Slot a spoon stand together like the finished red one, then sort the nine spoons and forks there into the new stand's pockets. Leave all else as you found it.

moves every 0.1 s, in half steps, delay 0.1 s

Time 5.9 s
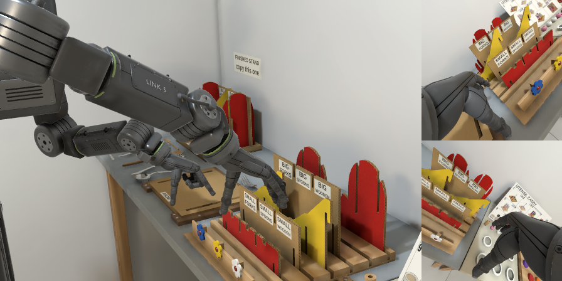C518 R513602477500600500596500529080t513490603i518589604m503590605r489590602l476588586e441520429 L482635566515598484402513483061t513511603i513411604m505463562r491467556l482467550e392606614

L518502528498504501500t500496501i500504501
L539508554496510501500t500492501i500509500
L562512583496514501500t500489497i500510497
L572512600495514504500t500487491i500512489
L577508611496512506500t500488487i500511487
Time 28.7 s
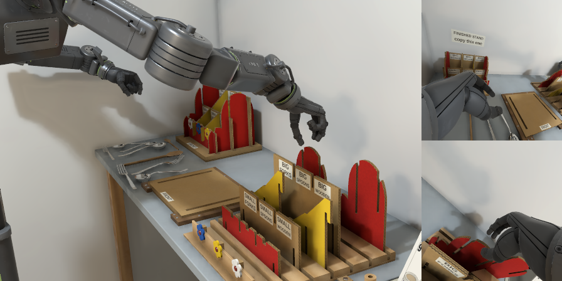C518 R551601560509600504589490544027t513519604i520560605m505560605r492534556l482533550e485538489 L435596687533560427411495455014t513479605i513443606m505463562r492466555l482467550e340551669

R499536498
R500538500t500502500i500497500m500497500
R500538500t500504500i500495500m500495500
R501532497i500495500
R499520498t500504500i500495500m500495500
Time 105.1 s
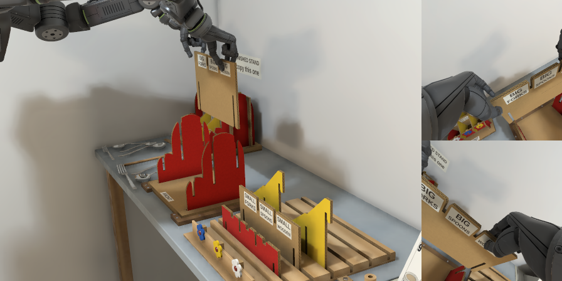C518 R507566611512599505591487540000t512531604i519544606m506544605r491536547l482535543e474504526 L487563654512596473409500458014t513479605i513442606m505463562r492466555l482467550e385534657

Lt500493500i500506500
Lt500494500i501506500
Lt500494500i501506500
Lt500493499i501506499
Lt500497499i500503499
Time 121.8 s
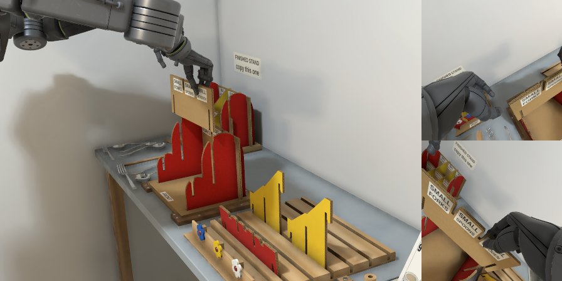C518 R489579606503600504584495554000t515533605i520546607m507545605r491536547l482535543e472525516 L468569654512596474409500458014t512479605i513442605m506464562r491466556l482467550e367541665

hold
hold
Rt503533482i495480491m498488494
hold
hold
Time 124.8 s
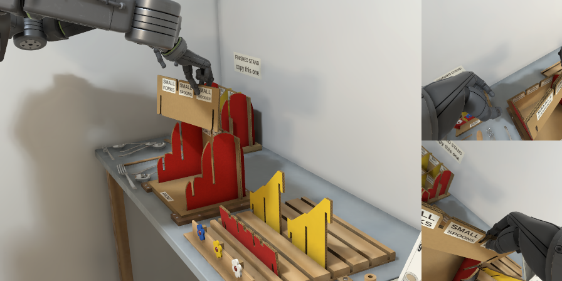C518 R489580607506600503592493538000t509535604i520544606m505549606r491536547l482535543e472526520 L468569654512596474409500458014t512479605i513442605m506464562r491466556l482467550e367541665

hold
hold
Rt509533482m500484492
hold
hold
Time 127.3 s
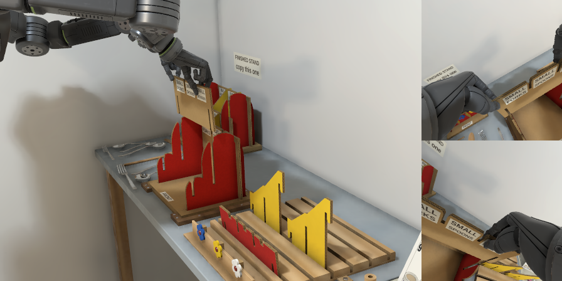C518 R489579606510599503597489523000t513533605i523544606m506547605r491536547l482535543e473520526 L471577647512596473409500459000t512469605i514454606m506464562r491466556l482467550e370545661

Lt504472485i506529484m500500497
Lt504470483i506531481r500500497
Li506532481m500500497l501500498
Lt504471484m500500497r500500498
Lr500500498l501500498
Lm500500497r500500498l500500498
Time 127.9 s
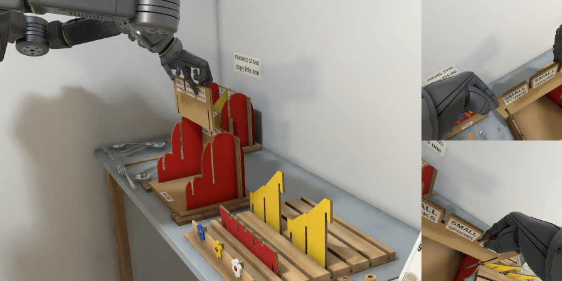C518 R489579606510599503597489523000t513533605i523544606m506547605r491536547l482535543e473520526 L471577647512596474409500459000t513467604i514455606m506464558r492466552l483467547e370545661

L499498496
Lm500500497r500500498l500500498
hold
hold
R497502499503500503500e501492504 L499498496501500502500m500499499r500499498l500499499
R499506498504500505500t510534481i492483492m498483490e503486501 L499500496503500503500
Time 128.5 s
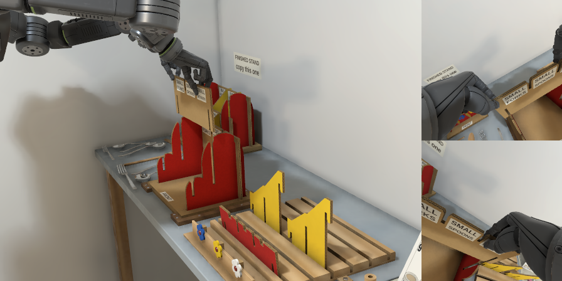C518 R489579606510599503597489523000t513533605i523544606m506547605r491536547l482535543e473520526 L471577647512596474409500459000t512467604i514455606m506463554r492467550l482467545e370545661

R499520498e502486506 L498516494
R499536498e499496511 L499534496501500504500
R497548499e498502518 L497550497
R497554499e496510518 L497554499
R497560499e493522517 L497562499
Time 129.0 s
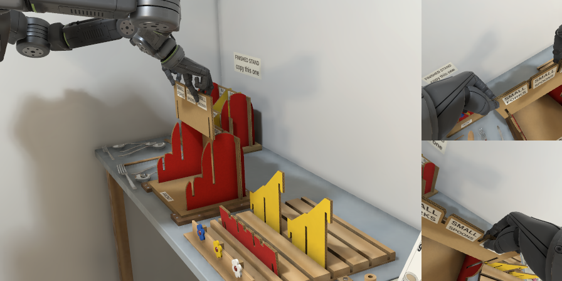C518 R489585606508600505597491523000t513533605i522544606m505547606r491536547l482535543e473518527 L471582646510596475409498459000t512467604i514455606m506463553r492466548l482466544e371546660

R497566499e491532516 L497566499
R497572499e487542519 L497572497
R498574501e486542520 L497574499
R497574499e486542520 L497576499
R498574501e484542520 L497576499
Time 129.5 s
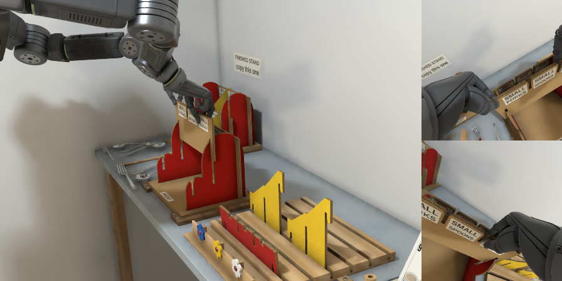C518 R489600606508600505597491523000t512533605i522544606m505547605r491536547l482535543e471524531 L471597646510596474409498459000t512467604i514455606m506463553r492466548l482466544e370551656

R498574501e480550515 L497576499
R497574499 L497574499
R497574499 L497574499
R497574499 L497572499
R497568499 L497568499
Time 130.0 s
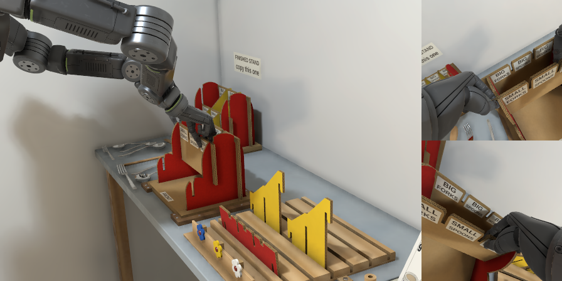C518 R489617606508600505597491523000t512533605i522544606m505547606r491536547l482535543e467535534 L471614646509596474409498459000t512467604i514455606m506463553r492466548l482466544e371556651

R497560499 L497560499502498499500
R497546499 L497546499
R497530499 L497530499
R498516501 L497516499
hold
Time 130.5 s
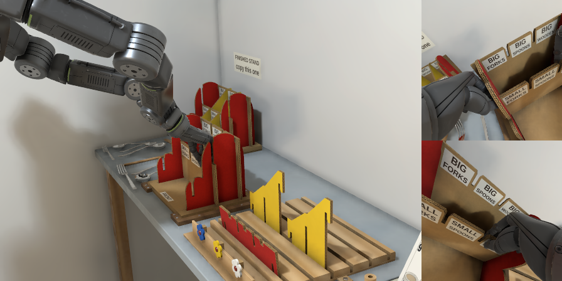C518 R489629606508600505597491523000t512533605i522544606m505547606r491536547l482535543e462542537 L471626646510596475409499458000t513467604i514455606m506463553r492466548l482466544e374559646

Rt512534480
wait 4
R497502499t507518493i496491497m499491496 L499502498t502484494i503517493
R500500500t500499500i500499500m500499500 L499500498t499500500i500501500
Ri500501500m500501500 Lt500501500i500499500
Rt501499500i501503501m500501500 Lt500501500i500499500
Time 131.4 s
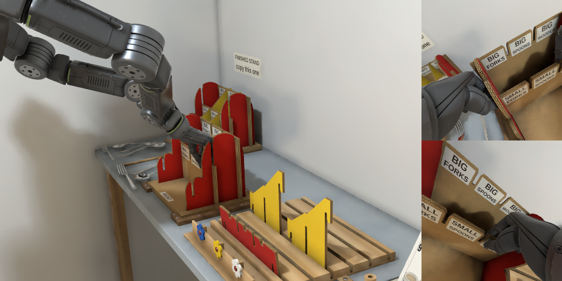C518 R489629606508600505597491523001t512533605i521545606m505548606r491536547l482535543e462543537 L471626646510596475409499458000t513468605i514455606m506463553r492466548l482466544e375559645

R497500499t501499500i500503500m500502500 Lt500501499i500498499
Rt501499500i500503500m500503500 L497498497t500502499i499494500
Rt501493499i500509499m500508499r500500501l500500502 Lt500508500i498488499m500501503r500500502l500500501
Rt501487498i500515499m500513499r500498505l500499503 Lt500512499i498482498m500501506l501502502
Rt500489499i500515499m500510500r500499504l500498505 Lt500509500i498481496m500501506r500501505l500501504
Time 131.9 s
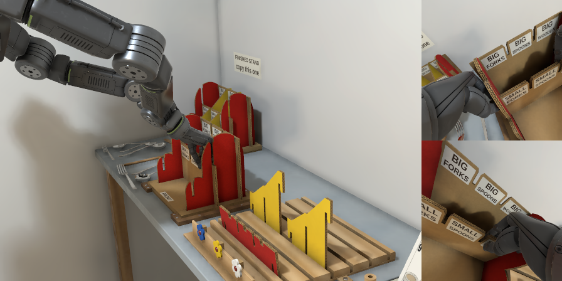C518 R489630606508600505597491523008t512529605i521547607m505552606r491536547l482535543e462543537 L471626646510596475409499458003t512472604i513451607m506463554r492466549l482466544e374559645

Rt500493500i499509499m500504500 Lt500504500i499491498
Rt500499500r501498503l500500503 Li500501501m499500504
R497482499i499500500r500498503l501500501e506488500 L494488508499500498500i501506502r500500502l500500501
R497452499r500499503l501500501e519470494 L487472523499502496500l501500501
R497418499i500499500l501500501e530452482 L476450535499500498500t500499500l501500501
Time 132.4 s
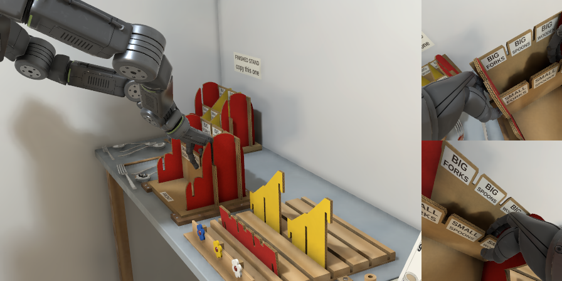C518 R489629606508600505597491522029t513519604i520560605m505560605r492533553l481533548e462542537 L471626647510596475409499458017t512481604i512439605m505464561r492467554l482467548e374559646

R499392498l500500501e535438473 L462432538499496504500i500502500r500500501l501500502
R503380495501498502500r500501501l500500501e537432464 L448422526500494506500t500499500l500500501
R508378487499492504500e536426456 L433424501l500500501
R520394470499484509500 L430434479499500498500
R535422452496472514500 L439448462498504494500
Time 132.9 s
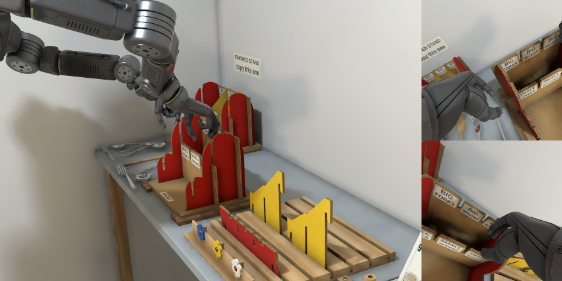C518 R490607606507600505597492524028t513519604i520559605m505560605r492534555l482533550e470529530 L463612653509596475410498456014t512480604i513442606m505464562r492467555l482468550e363556656

R548452435495466516500 L458464462496506493500
R556472422494460519500 L478480472
R558488409496462518500e504460417
R557502399497464516500e498464418
R552520390497470511500e492480425 L497500499500500500500
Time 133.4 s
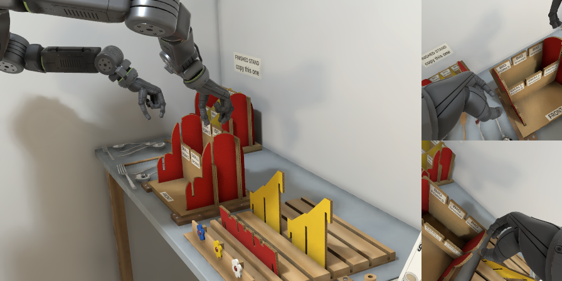C518 R498596594496600502589503545028t513519604i520559605m505560605r492534555l482533550e473517512 L454605647512596474409500458014t512480604i513442606m505464562r492467555l482467550e353556659

R542538387498476507500e488494432
R536550387499484503500e488506445
R530560389500490500500e485514450 Le506496504
R526562390501498497500e482520451
R522560389502502493500e480522454
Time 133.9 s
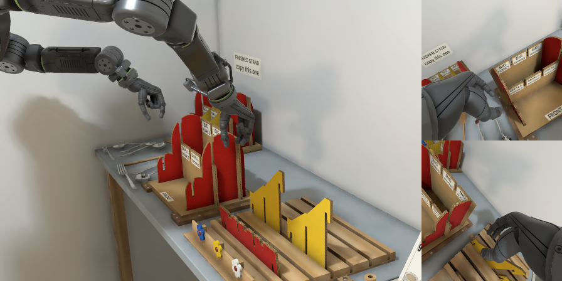C518 R509605567488599499578510562028t513519604i520559605m505560605r492534555l482533550e471516496 L454605646512596474409500459014t512480604i513442606m505464562r492467555l482467550e353556660

R519558388501506491500e475526449 L498500501
R516554385503510489500e472532448
R516552383504514486500
R513550382503518484500
R511548382504520482500
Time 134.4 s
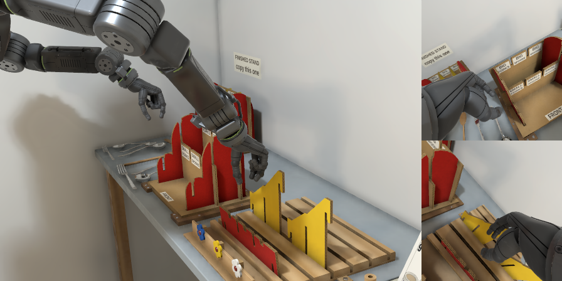C518 R515618542495600502581503558028t513519604i520559605m505560605r492534555l482533550e465522484 L454605647512596474409500459014t512480604i513442606m505464562r492467555l482467550e353556660

R511548382504522482500
R512552397503520484500
R509560425502514487500
R504556456501510491500
R500536481
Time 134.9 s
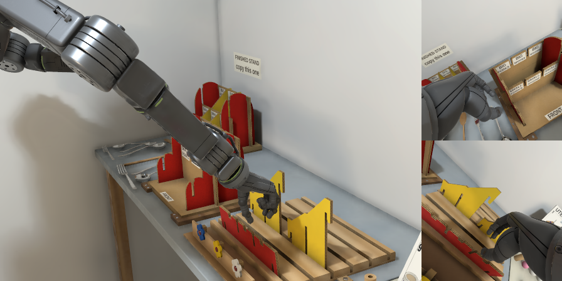C518 R518628520506600504588492546028t513519604i520559605m505560605r492534555l482533550e454534474 L454605646512596474409500459014t512480604i513442606m505464562r492467555l482467550e353556660

R498514494499502498500
hold
hold
hold
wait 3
R496498501
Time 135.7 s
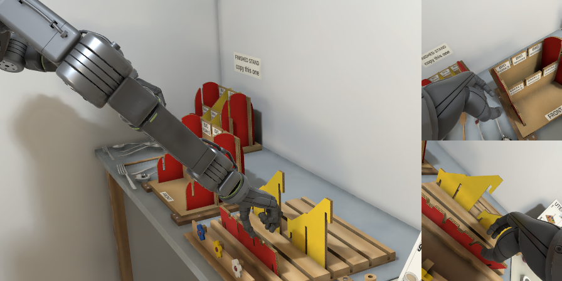C518 R519634516509599504589490544028t513519604i520559605m505560605r492534555l482533550e452539475 L455605647512596474409500459014t512480604i513442606m505464562r492467555l482467550e353556660

R495498504 L497498503
hold
hold
hold
R492506501503500495500
R489514497
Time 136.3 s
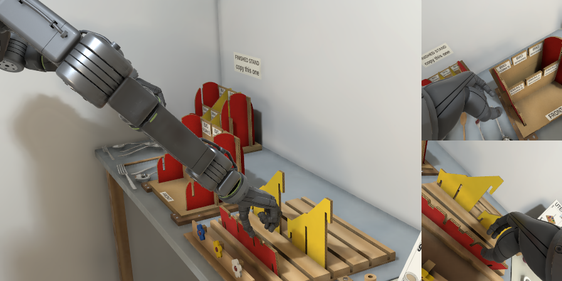C518 R519634517509599504589490544028t513519604i520559605m505560605r492534555l482533550e452539475 L454605647512596474409500459014t512480604i513442606m505464562r492467555l482467550e353555660

R488526496503500495500
R495534497t500502500i500497500m500497500
R498538501t500504500i500495500m500495500
R501534502i500495500 L498500501
R499520503t500504500i500494500m500495500
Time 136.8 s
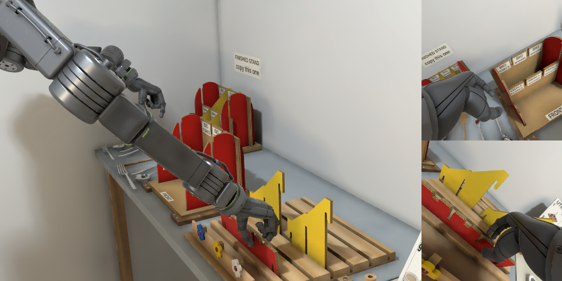C518 R518640516512599506589487544024t513521604i520557605m505558605r492534555l482533550e448547476 L454605647512596474409500459014t512480604i513442606m505464562r492467555l482467550e353555660

Rt500503500i500494500m500495500
Rt500503500i500494500m500495500
Rt500503500i500494500m501495500
Rt500504500i500494500m501495500
Ri500494500m500495500
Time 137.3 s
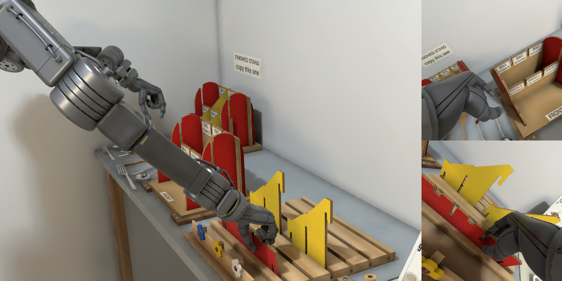C518 R518643516512599506589487544013t513525604i520549606m505551605r492534555l482533550e447549478 L455605647512596474409500459014t512480604i513442606m505464562r492467555l482467550e353556660

Rt500504500i500495499m500495500
Rt500504500i500498499m500495500
Rt500501500i499498499m500497500
Rt501511496i498492497m499495497r500500499
Rt502521491i496486495m499491494r500500497l500500498
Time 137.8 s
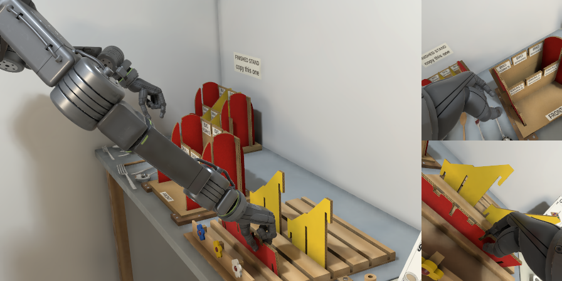C518 R518643516512599506589487544003t513529605i521545606m506545606r492534555l482533550e447549478 L455605647512596474409500459014t512480604i513442606m505464562r492467555l482467550e353556660

Rt503529485i495483492m499487491l501500498
hold
Ri495483492m499487492r500500498l501501498
Rr500500498
Rr500500498l500500498
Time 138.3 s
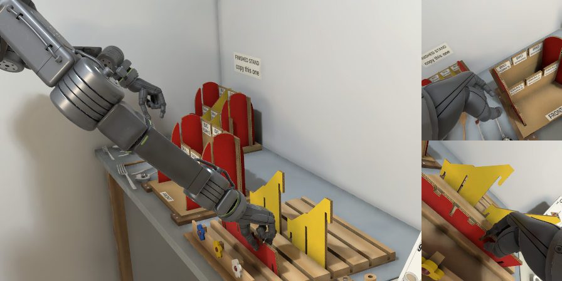C518 R518643517512599506589487544000t513531604i520544606m503544605r492534552l482534547e447549478 L455605647512596474409500459014t512480604i513442606m505464562r492467555l482467550e353556660

hold
R497500499i495482491r500500498l500500498
R497500497
hold
Rr500501498l500501498
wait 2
R497476499
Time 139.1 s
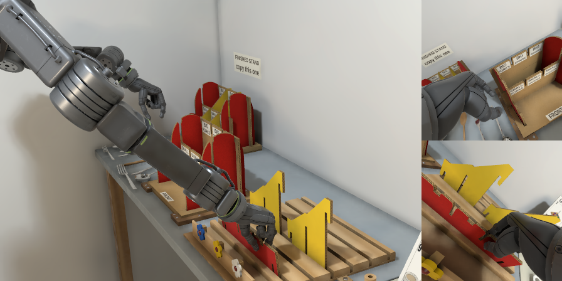C518 R518643516512599506589487543000t513531604i521543606m504543605r492535548l482535543e447550478 L455605647512596474409500459014t512480604i513442606m505464562r492467555l482467550e353556660

R494452502
R486424515r500501499
R472410530
R460400543
R452396552
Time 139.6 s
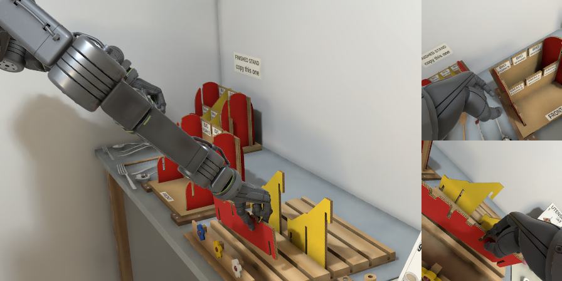C518 R516630520512599506589486543000t512530604i521543606m504543604r492535547l482535543e449540472 L455605647512596474409500459014t512480604i513442606m505464562r492467555l482467550e353556660

R447398562499500503500e513430477
R445408574
R443434589
R442462604
R444484616
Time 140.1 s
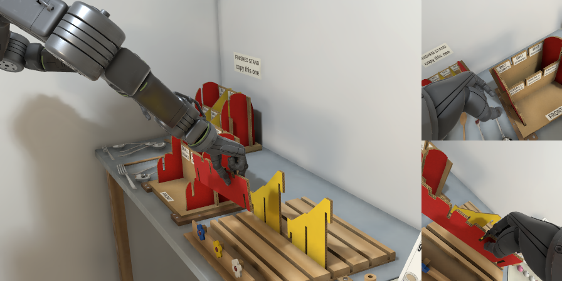C518 R504611535511599505589488543000t512530604i521543606m504543605r492535547l482535543e452526467 L454605647512596474409500459014t512480604i513442606m505464562r492467555l482467550e353555660

R445496620501500502500
R446502622
R445504620499500503500e521560575
R445502620e519558582
R445502620e515556590
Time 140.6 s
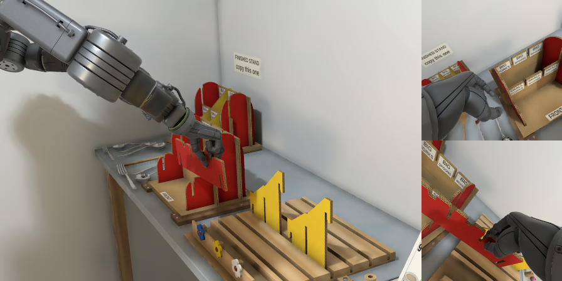C518 R493611561510599504590489543000t512530604i521543606m504543605r492535547l482535543e455538479 L455605647512596474409500459014t512480604i513442606m505464562r492467555l482467550e353555660

R447502619501500502500e509558596
R447504619e504556600
R447508617e500552606
R447512613t504528486i494482491m500487493r499501500
R455518593
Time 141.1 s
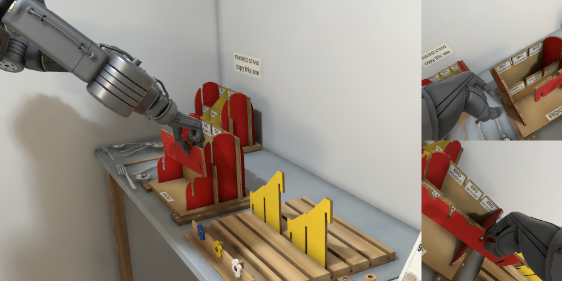C518 R481613588509600504590490543000t512530604i521543606m504543605r492535547l482535543e457550500 L454605647512596474409500458014t512480604i513442606m505464562r492467555l482467550e353556660

R467518570
R481514538
R491506516m498488493
hold
hold
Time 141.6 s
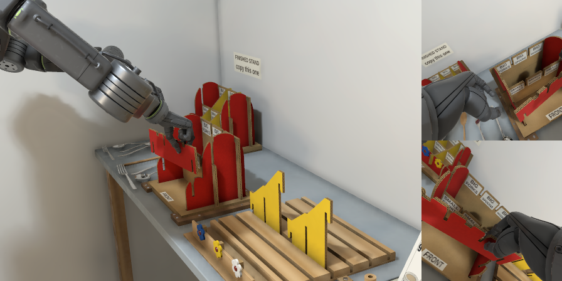C518 R476616600509600504590490543000t512531604i520542606m506544605r491536547l482535543e454557513 L454605647512596474409500459014t512480604i513442606m505464562r492467555l482467550e353555660

Rm499487492
hold
hold
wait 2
R499500496
hold
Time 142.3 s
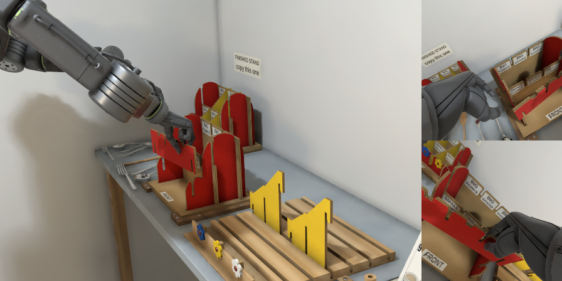C518 R476616600509599504590490543000t511531604i519542606m504544605r491536547l482535543e454557513 L454605647512596474409500459014t512480604i513442606m505464562r492467555l482467550e353555660

hold
R499498498t506528486m500486492
hold
hold
R500498500501506502500
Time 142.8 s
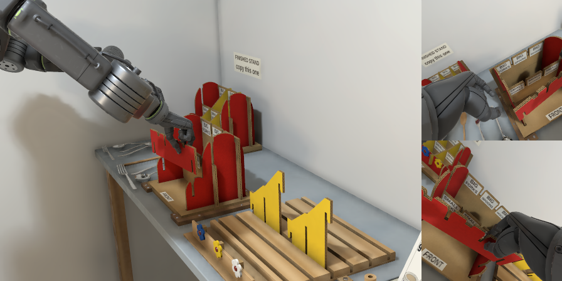C518 R476616600509599504590490543000t512531604i520542606m505544605r491536547l482535543e454557513 L454605647512596474409500459014t512480604i513442606m505464562r492467555l482467550e353555660

R501500502503514503500
R501500502505518503500
R499500503505516503500
R498498501503510501500
hold
